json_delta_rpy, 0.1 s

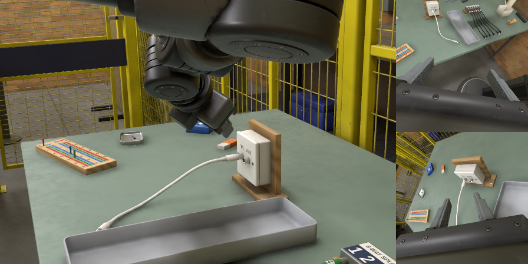R 541 -432 180, 81 3 -58, -26 -88 -40, 46. L 381 94 327, 5 -80 -60, -100 -6 0, 110. Camera -274 -720 419, 89 35 -28, 35 -94 -4

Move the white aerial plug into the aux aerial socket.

{"right": {"position": {"x": 11.9, "y": 5.2, "z": -10.8}, "rotation": {"roll": 1.7, "pitch": 0.9, "yaw": -3.7}, "grip": 0.33}}
